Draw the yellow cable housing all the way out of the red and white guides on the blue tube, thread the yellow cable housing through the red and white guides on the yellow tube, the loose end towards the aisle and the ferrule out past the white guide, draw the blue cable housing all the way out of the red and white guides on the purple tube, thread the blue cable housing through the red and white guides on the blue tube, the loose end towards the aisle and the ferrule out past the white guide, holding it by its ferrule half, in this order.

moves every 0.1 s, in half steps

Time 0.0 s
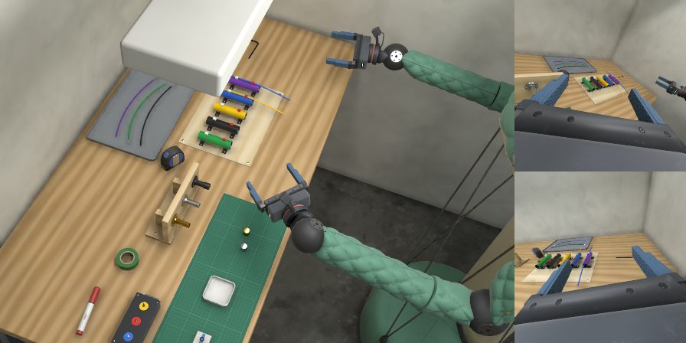C554 R596853631403509521520491598110e766848571 L543838487456511589588485545110e685859404

R502496498 L502496498
B502501500
B507505500
L502500498 B514511500
B521517500
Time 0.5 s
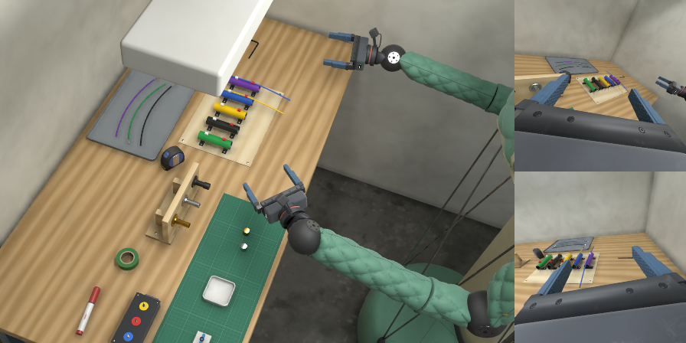C554 R592853628403509521520491598110e763848568 L539838485456511589588485545110e682859402

B528522500
B534526500
B539530500
B543533500
B546536500
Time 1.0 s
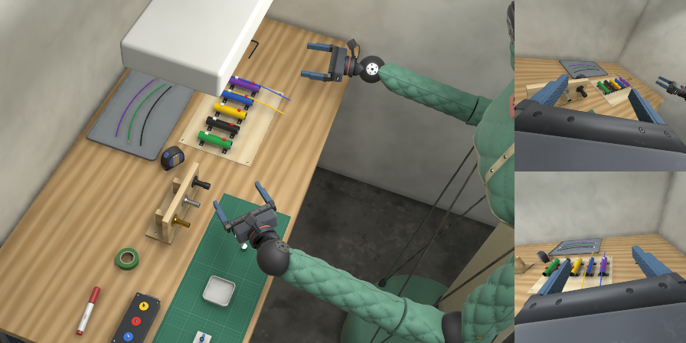C554 R572853613403509521520491598110e744849554 L519838469456511589588485545110e663859388

B548537500
B550538500
B550538500
B549538500
B547537500
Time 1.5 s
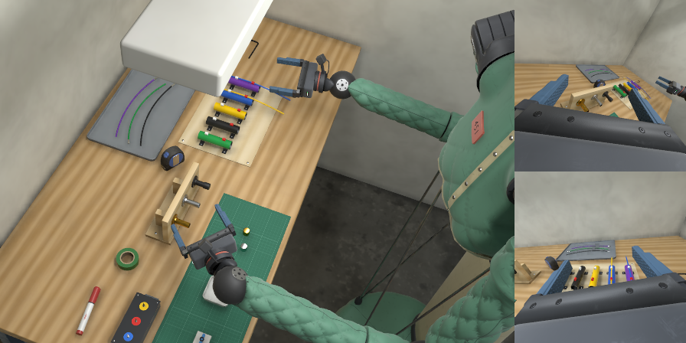C554 R547853593403509521520491598110e719848535 L493838450456511589588485545110e638859368

B544534500
B539530500
B534526500
B528521500
B521516500
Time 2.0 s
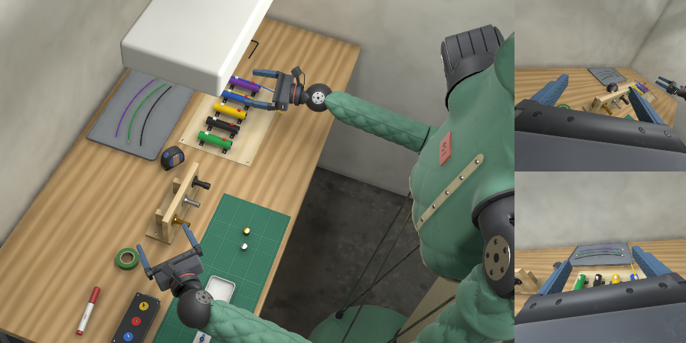C554 R529853579403509521520490597110e700848521 L475838436456511589588484545110e619859353

B514511500
hold
R504498501
hold
hold
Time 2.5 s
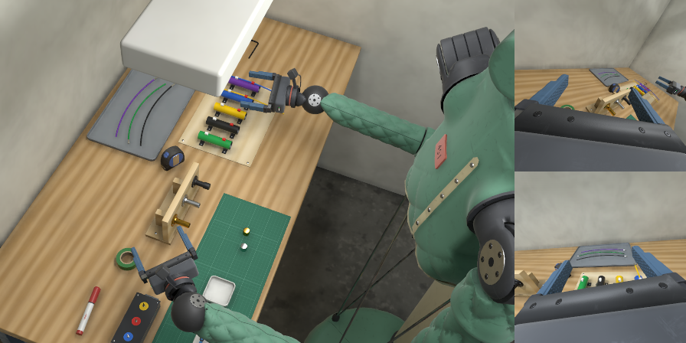C554 R527853578403509521520491598110e697848518 L473838434456511589588485545110e615859350

hold
hold
hold
hold
hold
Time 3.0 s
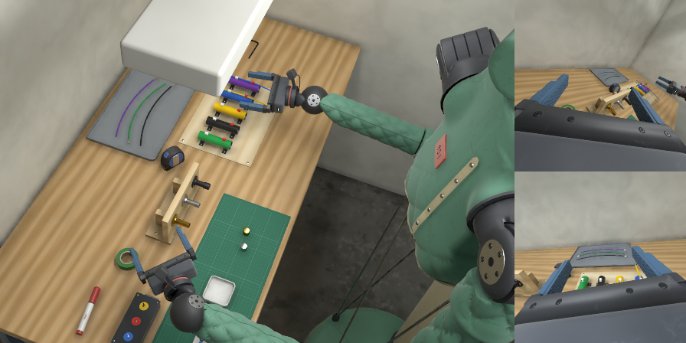C554 R526853578403509521520491598110e696848518 L473838434456511589588485545110e615859351

L504496499
Re499496515
Re505488534
Re509484541
Re508486539
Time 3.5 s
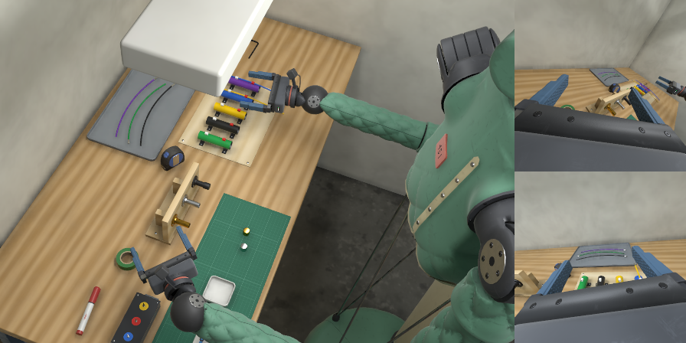C554 R526853578403509521520491598110e698846523 L473838434456511589588485545110e615859351

R502496498500500500460e501494522
R498492502502506498460e477522460
R499494506501514494460e446552391
R497494513499522488460e414568342
R496496519499526484470
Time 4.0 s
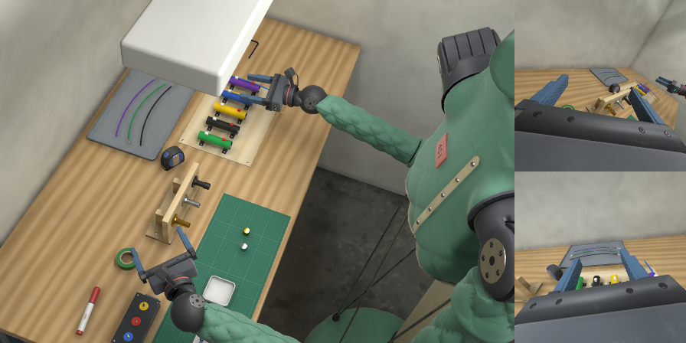C554 R526852580405513529528489595070e690853508 L473838434456511589588485545110e615859350

R495496526498528480500
R496500528497530478500
R494502532497528474500
R495504534494526471500
R493506534491522469500e382508462
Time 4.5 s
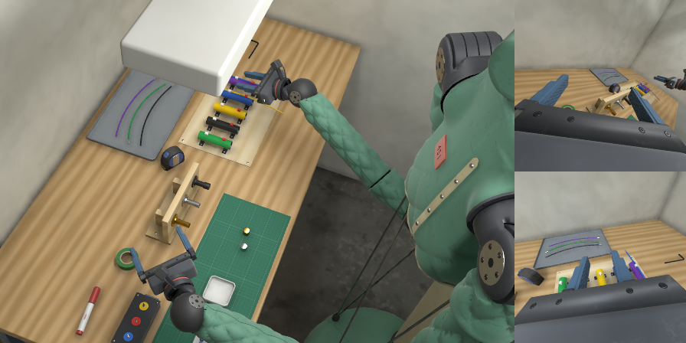C554 R523853588421535551548484586040e657862475 L473838434456511589588485545110e615859351

R491510535489518468500e401506496
R492514539487512466500e410504521
R489518537483506467500e397502524
R489522537479500470500e393498527
R487526533475496470500e405496543
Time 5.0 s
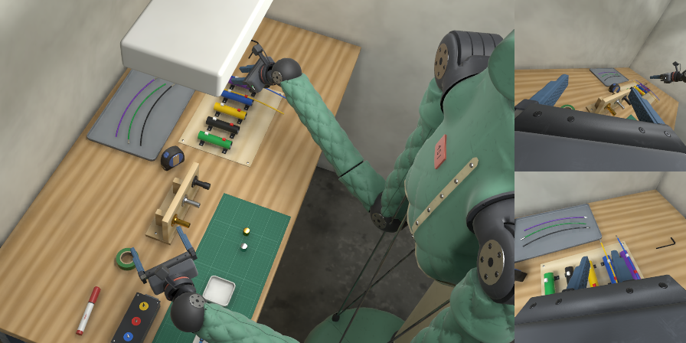C554 R521858597437560549549482585040e633862478 L473838434456511589588485545110e615859351

R486530532474494473500e428496564
R488532529474492473500e445494577
R490534529474492473500e452492582
R490534529474492473500
R490540529474492473500
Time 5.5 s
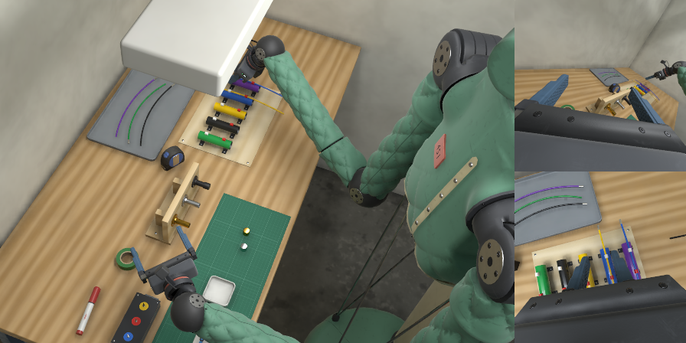C554 R516869606454585526539493592040e619861497 L473838434456511589588485545110e615859351

R489540527476492474500
R493534524481494477500
R495526517486496481500
R498514511491498488500
hold
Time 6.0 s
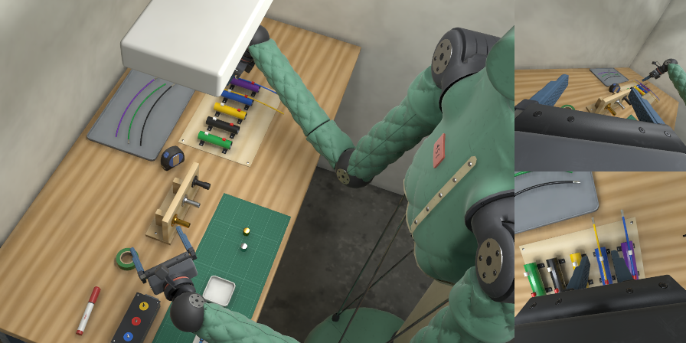C554 R514877611468594512534500594040e610857511 L473838434456511589588485545110e615859350

hold
hold
hold
hold
hold
R502494498
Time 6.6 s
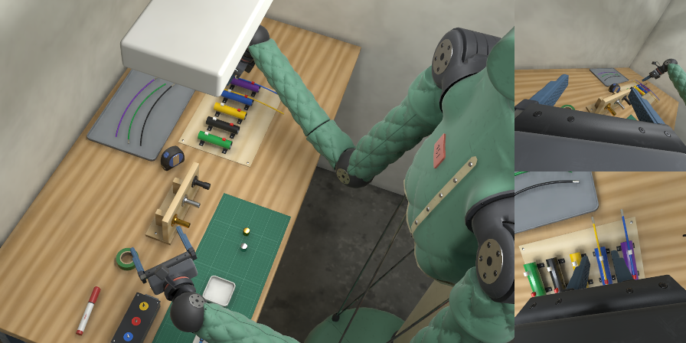C554 R515877611468594512534500594040e610857511 L473838434456511589588485545110e615859350

hold
hold
hold
R486518501500498498494e491496514
R470542504e483492518
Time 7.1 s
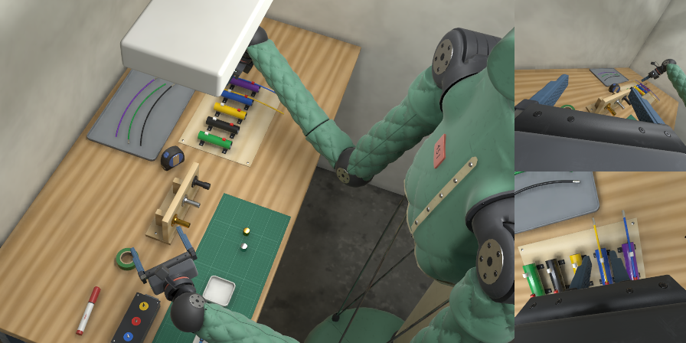C554 R512880612469594511534500594034e610857512 L473838434456511589588485545110e615859350

R464554505e477492515
R466554505500500498500
R478546503
R492532500
R502516498
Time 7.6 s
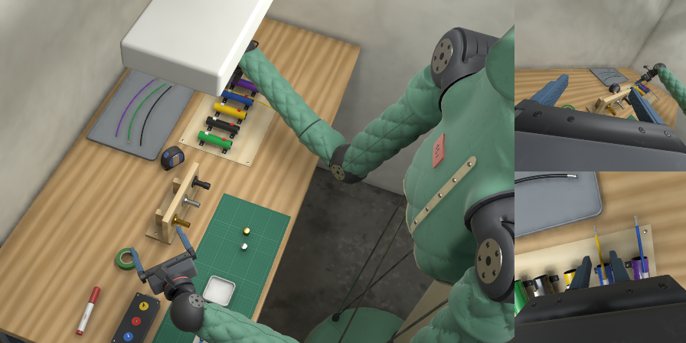C554 R506892613470595511534500594034e606856513 L473838434456511589588485545110e615859350

hold
hold
R502498500500500500466
R502498500
hold
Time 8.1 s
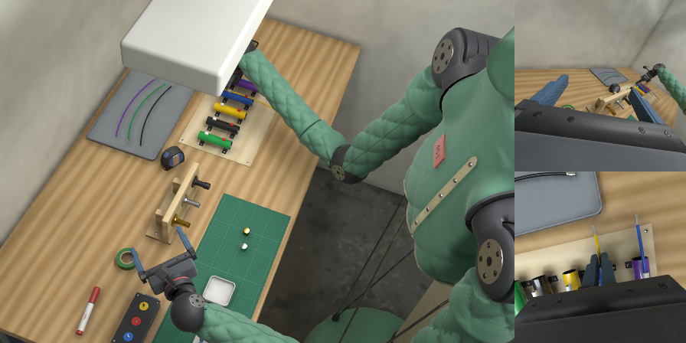C554 R506893613470595511534500594006e606856513 L473838434456511589588485545110e615859350

hold
hold
hold
hold
hold
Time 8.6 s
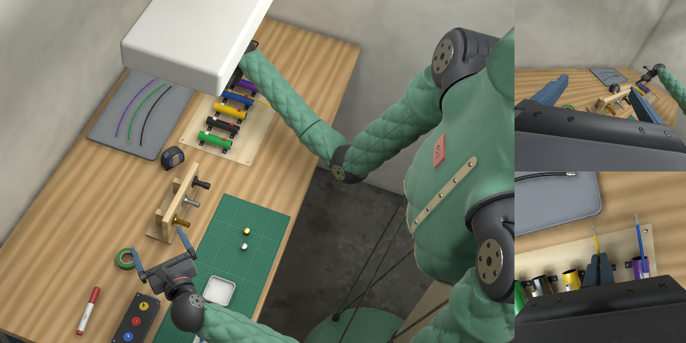C554 R506893613470595511534500594004e606856513 L473838434456511589588485545110e615859350

R504494497
hold
hold
R502496498
hold
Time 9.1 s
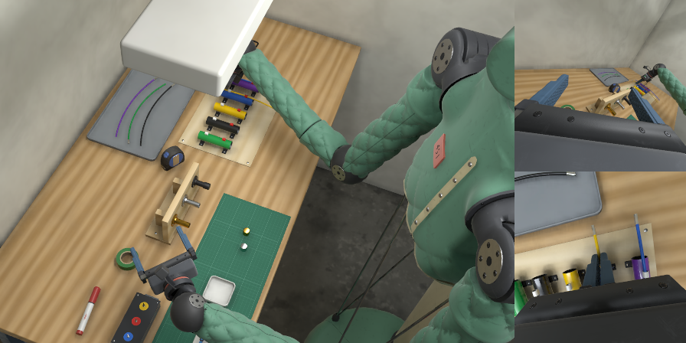C554 R507892613470595511534500594004e607856513 L473838434456511589588485545110e615859350

R498496498
R475496507
R448494517
R424492526e436468544
R412492529e429462550
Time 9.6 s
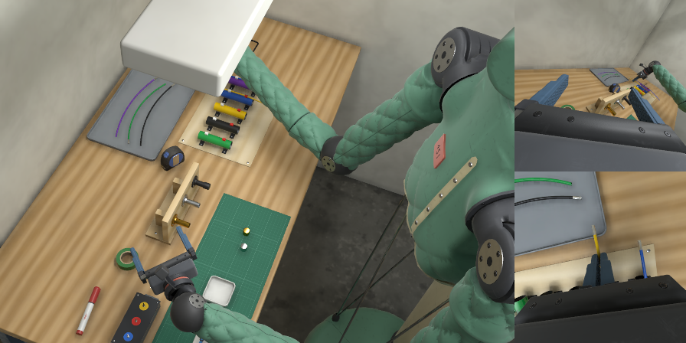C554 R495892617470595511533500594004e599852518 L473838434456511589588485545110e615859350

R408490530500500502500e422456549
R409488532e418450548
R410486531e420446549
R406482530e415438553
R409478532503500504500
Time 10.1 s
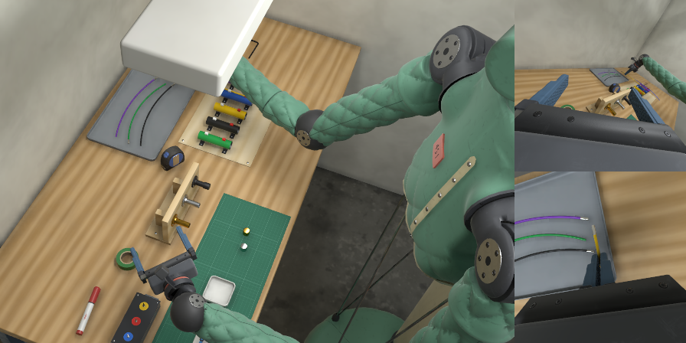C554 R470891626469595511533500594004e579840530 L473838434456511589588485545110e616860350

R409470532503500505500
R424450526502500508500
R443428518502500508500
R471416506503500505500
R494418499503500504500
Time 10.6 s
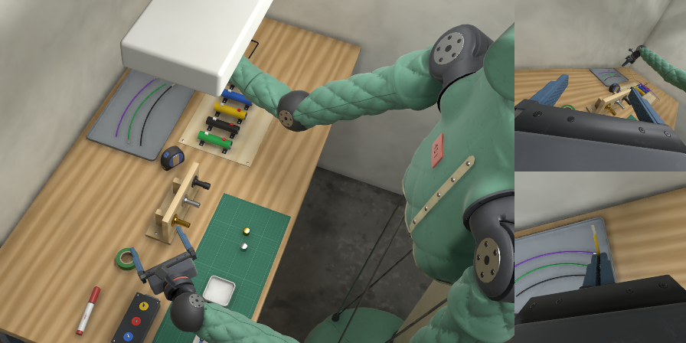C554 R454876631465593513534500594004e566828537 L473838434456511589588485545110e616860350

R505450497
R505478497
hold
hold
hold
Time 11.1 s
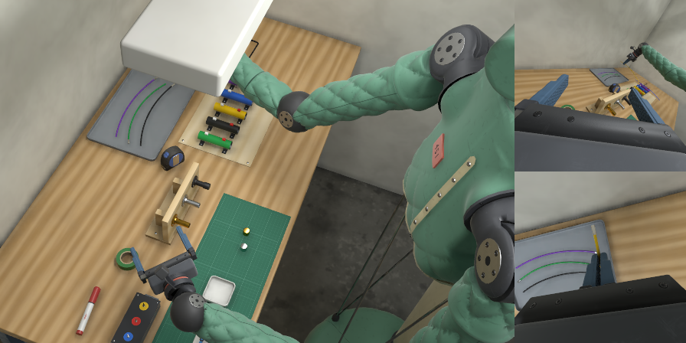C554 R454872631464593513533500594004e565828536 L473838434456511589588485545110e616860350

R502496498
hold
R518494488
R545494472500500502500e531530481
R573498456e554552464
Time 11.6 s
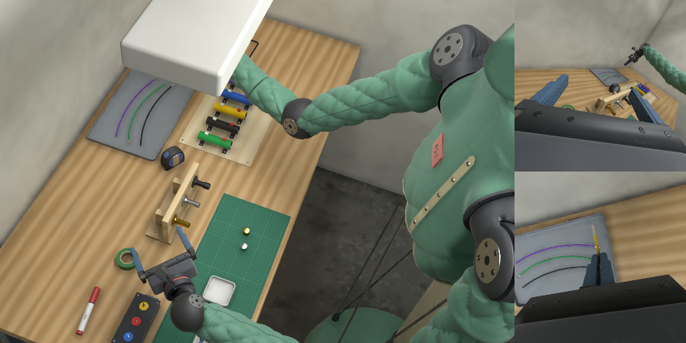C554 R460872628464592513533500594004e569832533 L473838434456511589588485545110e616859350

R589496449e562558454
R594498443e563556448
R596498443e565550448
R598504443e569548447
R597510445e569544447
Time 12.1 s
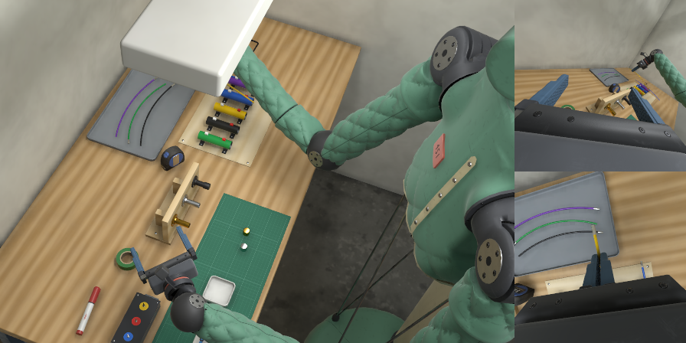C554 R485872613463592513533500594004e589848518 L473838434456511589588485545110e616859350

R597516447e569540447
R596518449e570536446
R598518449e572532446
R599520446e576528443
R595520447e574524444
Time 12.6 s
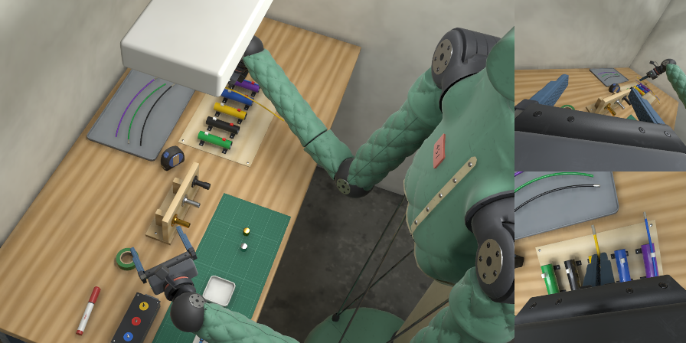C554 R510878600463592513533500594004e609858503 L473838434456511589588485545110e615859350

R595520447e576520443
R599520446e577518441
R595518447e576512441
R595524447e577510439
R588524453e572506444
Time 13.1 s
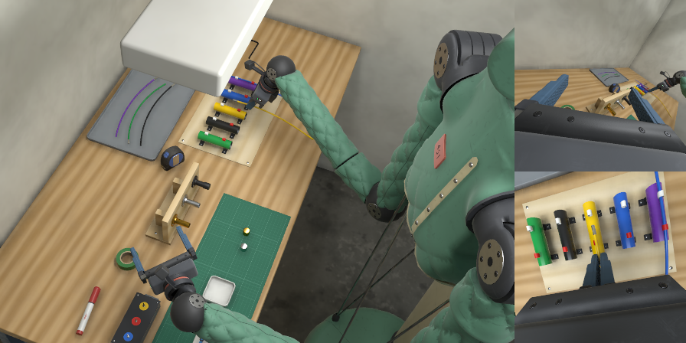C554 R534884586463592513533500594004e631862486 L473838434456511589588485545110e615859351

R570530463e558502453
R546538476e536500468
R522532489e515500485
R507516496e504500497
hold
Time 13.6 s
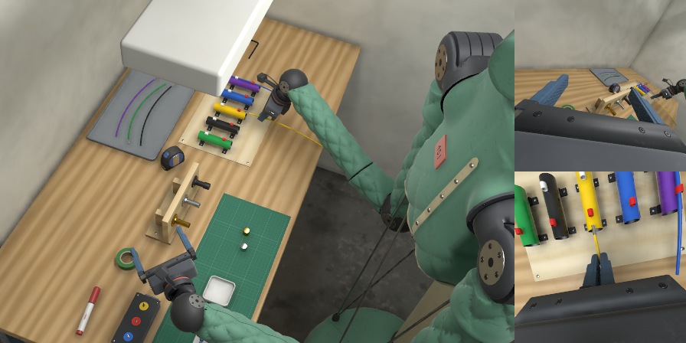C554 R543891582464592513533500594004e641863479 L473838434456511589588485545110e615859351

hold
hold
hold
R494496501
R487498505
R485498507
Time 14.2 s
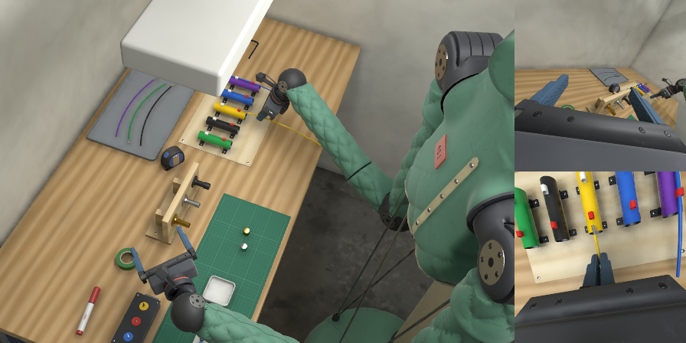C554 R542891582463592513533500594004e639863480 L473838434456511589588485545110e615859351

R487498505
R489496504
R490494502
R494494501
hold
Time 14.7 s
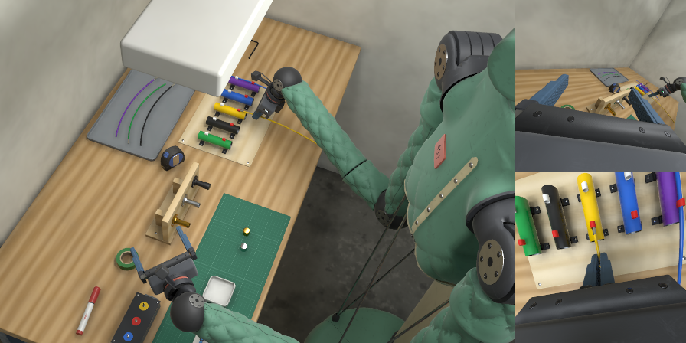C554 R538891584464592513533500594004e637863481 L473838434456511589588485545110e615859351

hold
hold
R483498506
R466498511
R469496509
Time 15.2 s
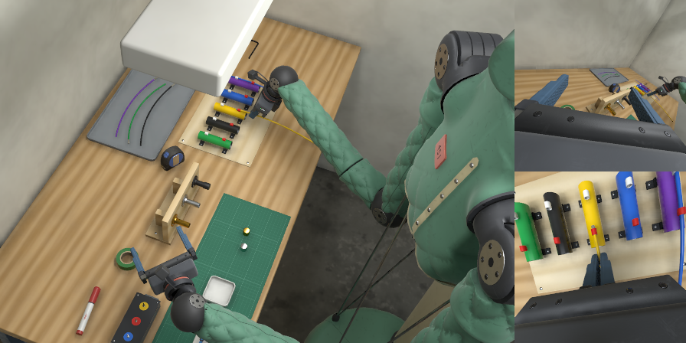C554 R534891585464592513533500594004e633863483 L473838434456511589588485545110e615859351

R490496502500500500524
hold
hold
hold
R504498497
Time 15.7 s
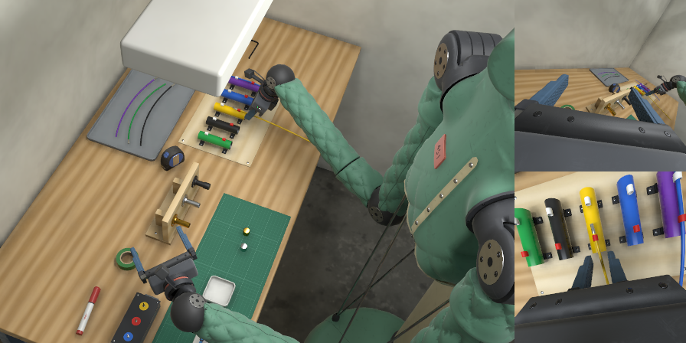C554 R533891586464592513533500594028e632863483 L473838434456511589588485545110e615859351

R521502492501500504500e521500492
R540508485504500507500e540502477
R557512480504500509500e553500462
R564514474504500509500e556498456
R563512477504500507500e557496461
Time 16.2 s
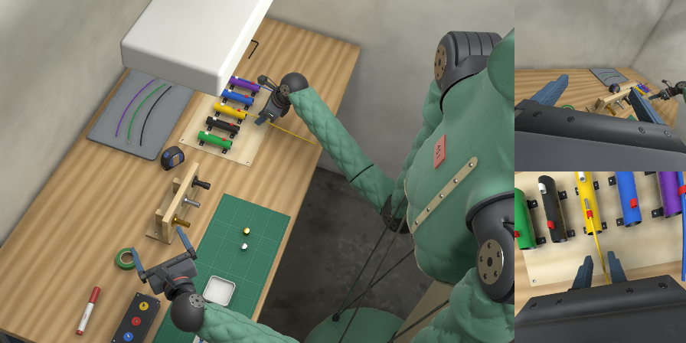C554 R541894583459590514533500594028e643862476 L473838434456511589588485545110e615859351

R553512481502500508500e563496481
R530506489e544496497
Re517498503
hold
R502498500
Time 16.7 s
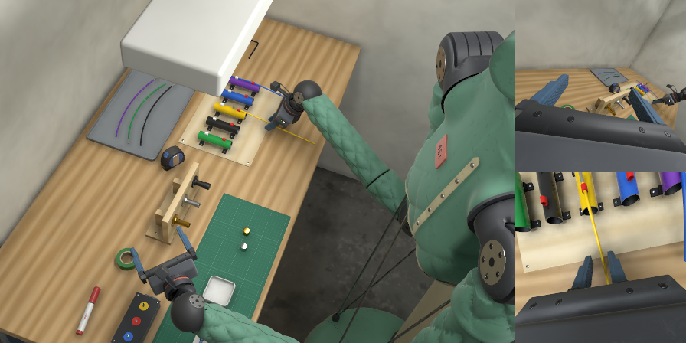C554 R550896580456588515533500594028e653862474 L473838434456511589588485545110e615859351

R502496500500500500472
hold
hold
hold
hold
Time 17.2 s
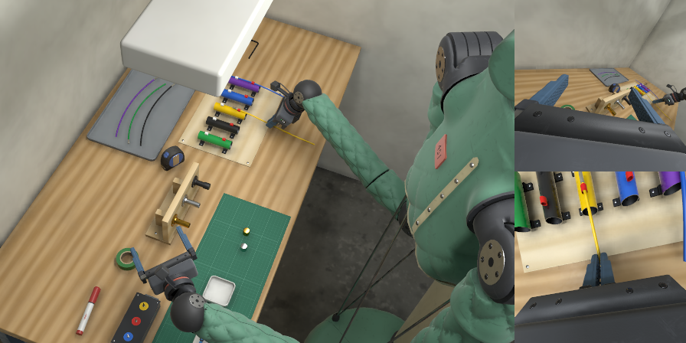C554 R550896580456588515533500594004e653862474 L473838434456511589588485545110e615859351

R502498498
R500496498
R486484503498500490500
R473472510494500483500
R470472511495500485500
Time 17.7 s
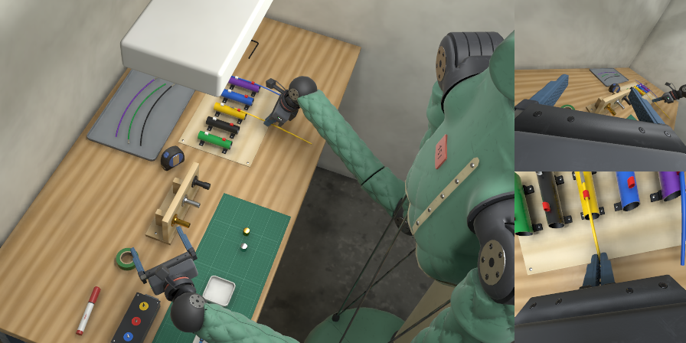C554 R548894580459590515533500594004e648862477 L473838434456511589588485545110e615859351

R475484509498500490500
R479490506
R483492508
R490496502
R498496498
